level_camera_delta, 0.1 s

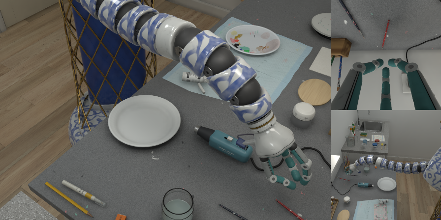R 302 659 455, 55 72 -43, 82 -34 47, 13, tips 0 -15 147, 13 7 147, -13 7 147. Camera 782, 1 70 72, 100 -1 0

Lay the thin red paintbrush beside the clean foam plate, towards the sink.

R500526500500500500501t500500499i500500500m500500500
